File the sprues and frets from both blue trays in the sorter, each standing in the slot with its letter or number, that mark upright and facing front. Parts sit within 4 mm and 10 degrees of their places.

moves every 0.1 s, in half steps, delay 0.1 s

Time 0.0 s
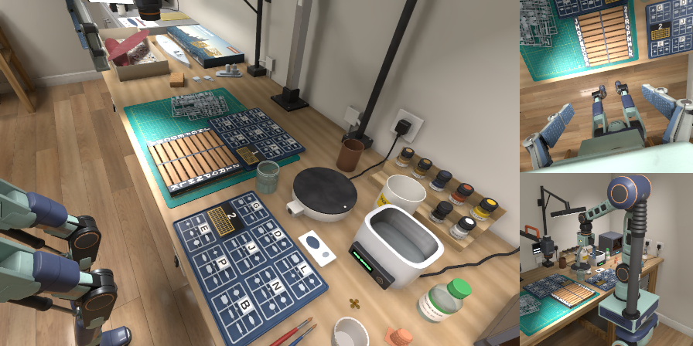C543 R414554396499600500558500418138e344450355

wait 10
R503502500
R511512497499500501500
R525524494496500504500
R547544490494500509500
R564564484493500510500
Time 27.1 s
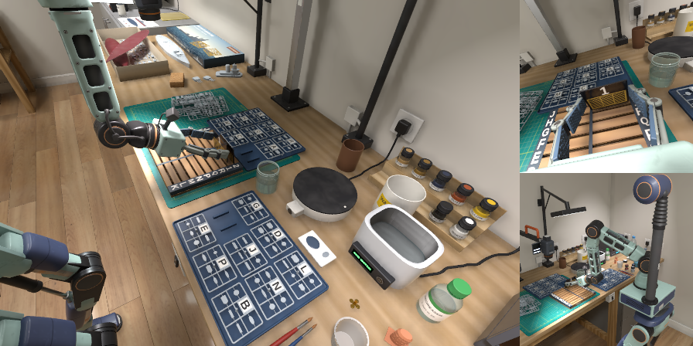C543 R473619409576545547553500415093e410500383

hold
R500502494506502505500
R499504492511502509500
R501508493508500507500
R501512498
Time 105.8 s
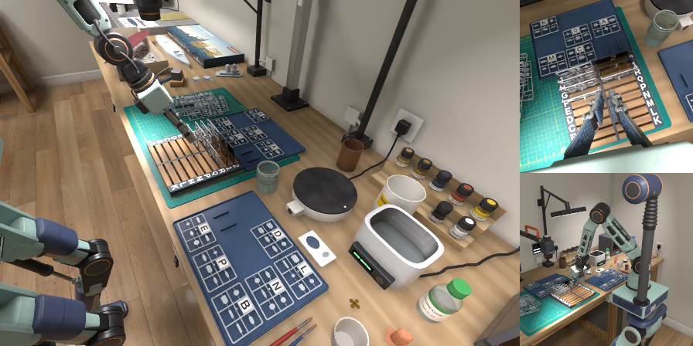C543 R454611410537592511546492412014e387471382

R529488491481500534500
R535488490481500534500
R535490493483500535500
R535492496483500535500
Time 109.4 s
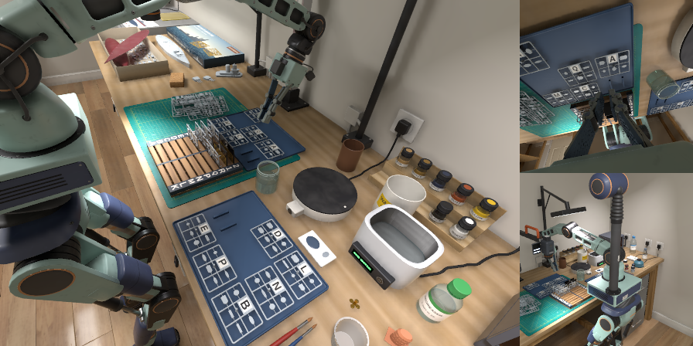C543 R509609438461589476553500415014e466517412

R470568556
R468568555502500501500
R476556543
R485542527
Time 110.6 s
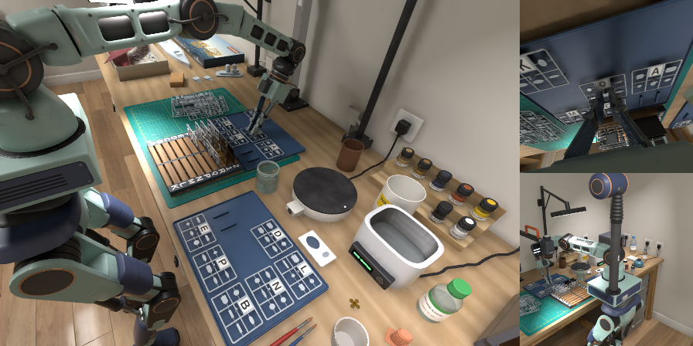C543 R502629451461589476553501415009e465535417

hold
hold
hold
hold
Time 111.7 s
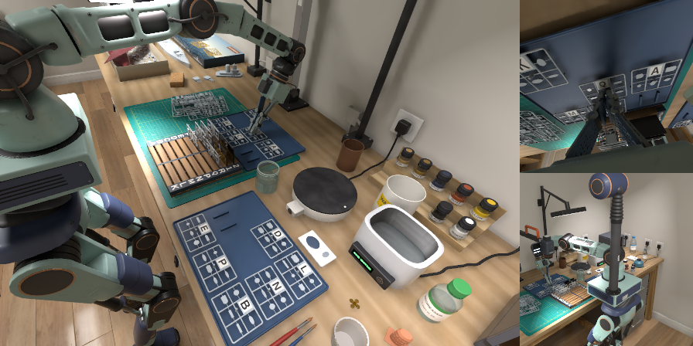C543 R502629451461589476553501415002e464535417

hold
R500490500
R500474500
R500448500
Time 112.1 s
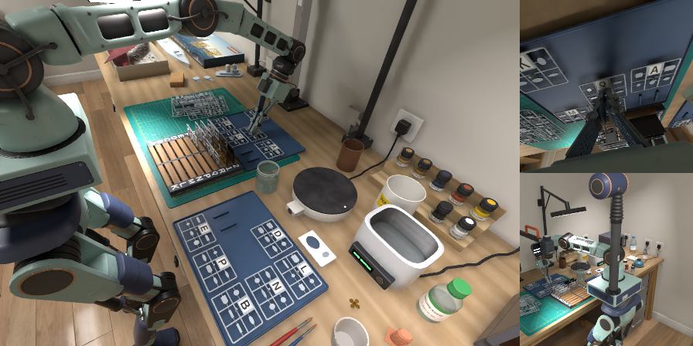C543 R502626451461589476553501415002e464532417

R500428500
R500418500
R498422499
R498444499
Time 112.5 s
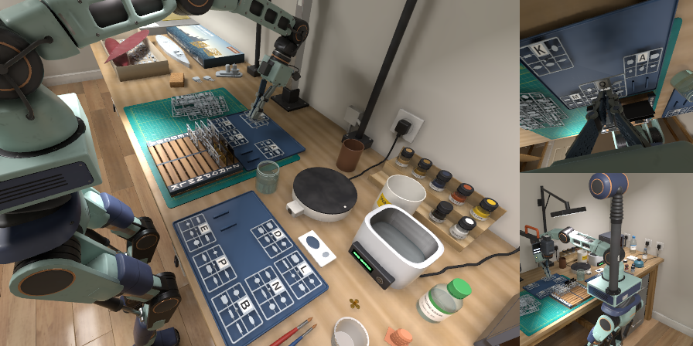C543 R502612451461589476553501415002e463523417

R500464500
R500486500
R500496500
hold
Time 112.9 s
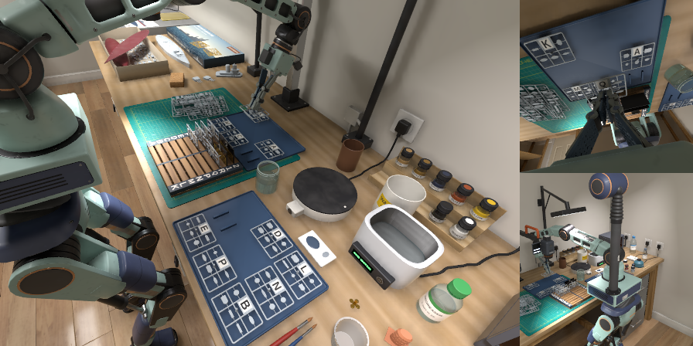C543 R502605451461589476553501415002e462518416

R500500500
B499500500
B495496500
B488490500
B480484500
B473478500
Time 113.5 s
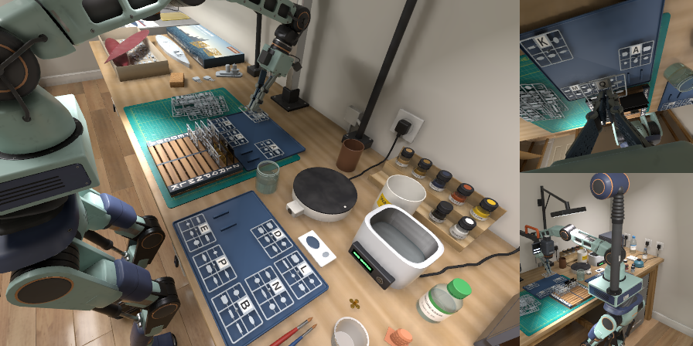C543 R500605447461589476553501415002e460518410

B467473500
B462468500
B460467501
B459466501
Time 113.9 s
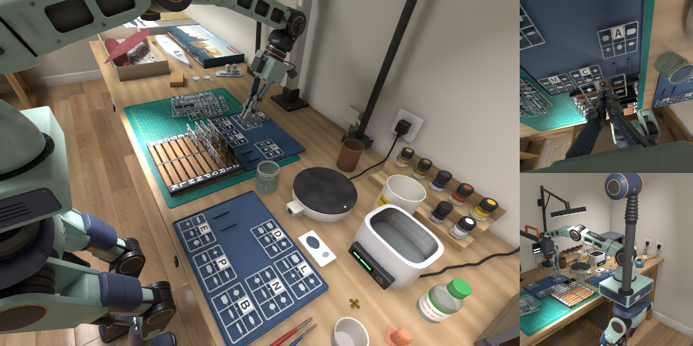C543 R494605428461589476553501415002e453518391

B460467500
B462469500
B467472500
B473477500
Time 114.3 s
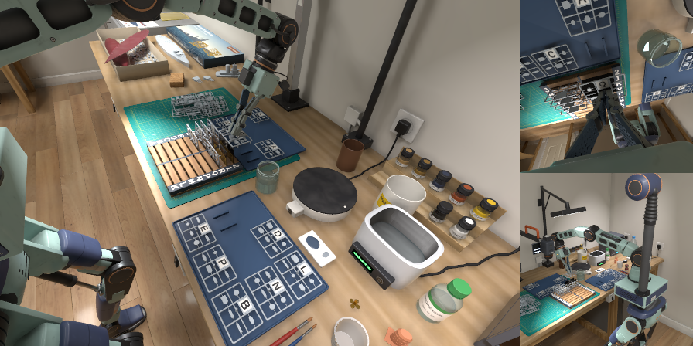C543 R486605407461589476553501416002e446518370

B479483500
B487489500
B495496500
hold
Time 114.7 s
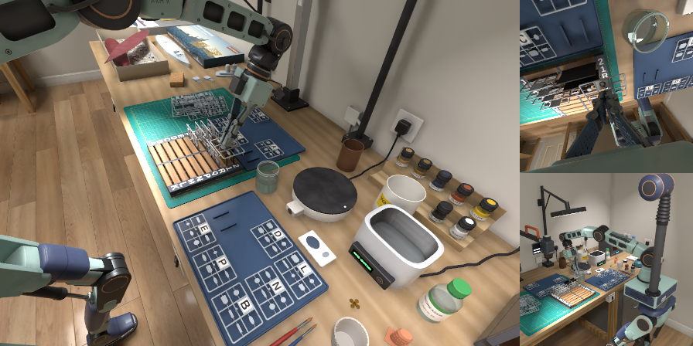C543 R483605397461589476553501415002e443518362

hold
hold
hold
hold
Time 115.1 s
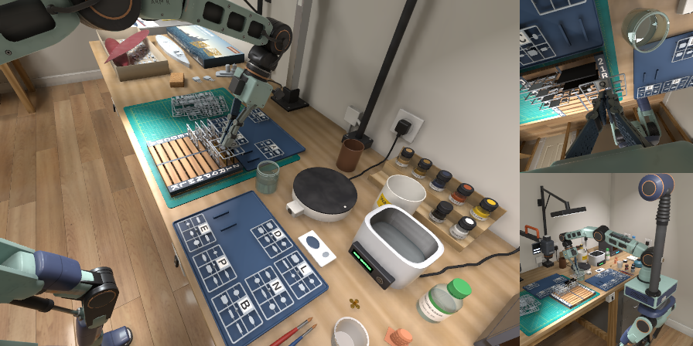C543 R483605398461589476554501416002e444518363

hold
R497500500504500495500
R493500502506500490500
R487498502511502481500
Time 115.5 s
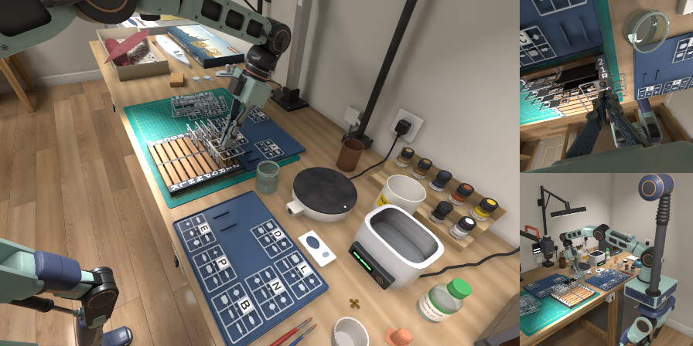C543 R482605398464591478553501415002e441513363

R482500503515502473500
R477498502519500469500
R476500503520500467500
R477502502520502467500
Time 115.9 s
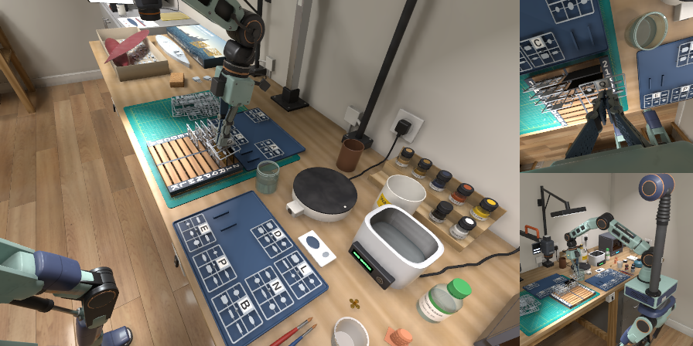C543 R478605399485598492553501415002e428490360

R476504500522502469500
R476504500522500469500
R476504503520500467500
R476504503519502469500
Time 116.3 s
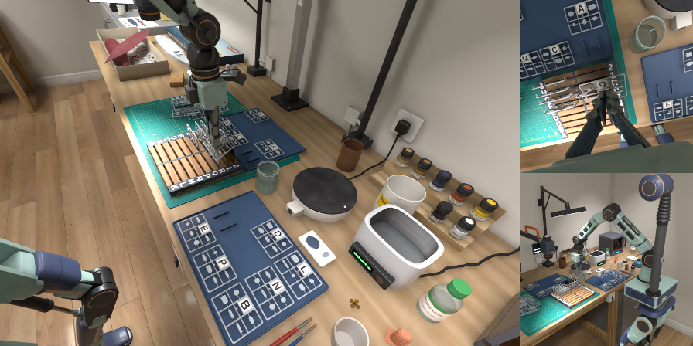C543 R473606399509599508553502415002e416475354

R476506503522502469500
R479506503522500469500
R480508501520500467500
R482510503520502467500
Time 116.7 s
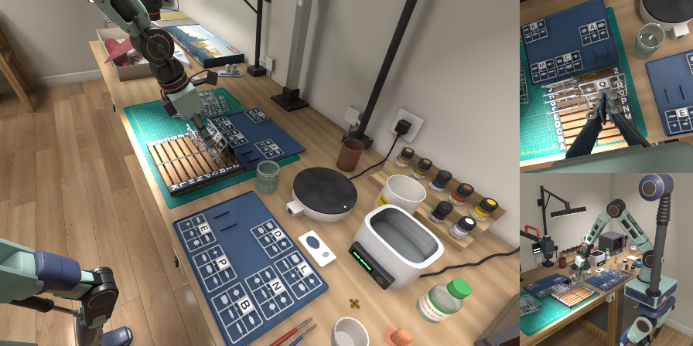C543 R468607399530593521553503415002e409470352

R483512504520502467500
R483514504518500468500
R483516504519500466500
R485518502519502466500
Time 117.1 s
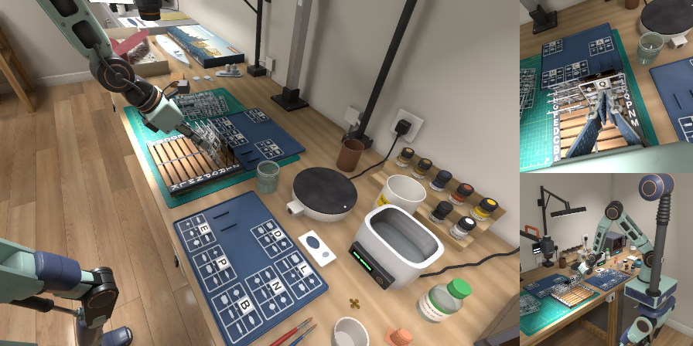C543 R464611400554577535553502415002e400474361

R487518502519502466500
R487518502519500466500
R487518502518498468500
R492520503515498473500
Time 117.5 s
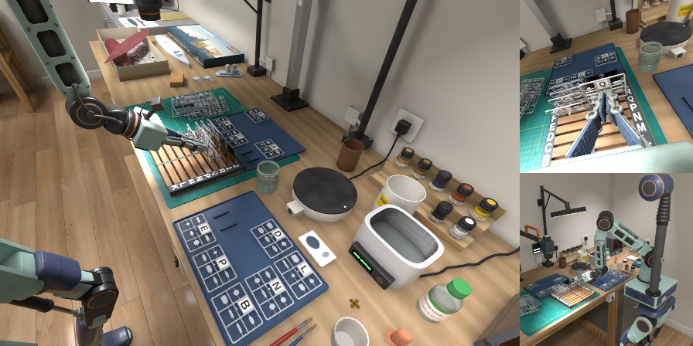C543 R461615400570556544553500415002e396489376

R496524505511500478500
R502528504506500487500
R503530503
R503520503
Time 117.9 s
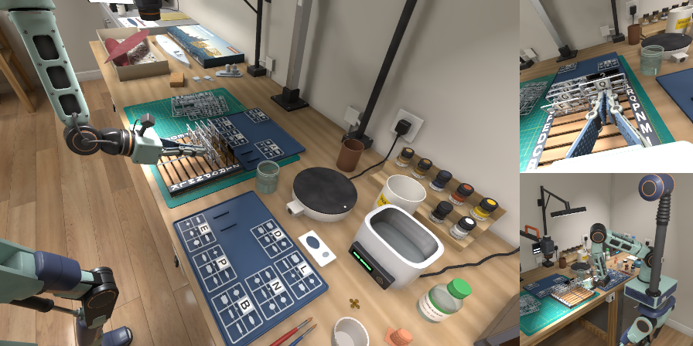C543 R461621401576545547553499415002e394503384

hold
hold
hold
R500500500
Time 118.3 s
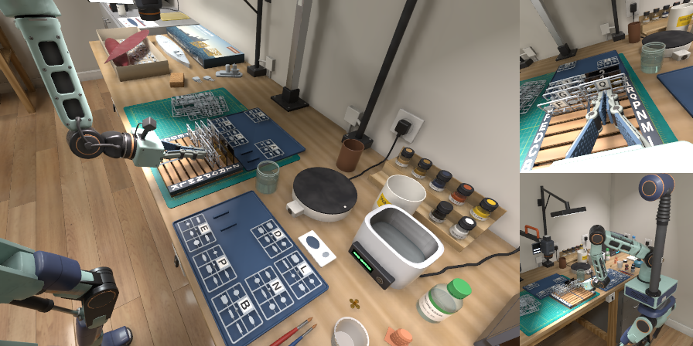C543 R461622401576546547553499415002e394504384

hold
hold
R502500501
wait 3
R496498499507500504500
R494500498513500509500
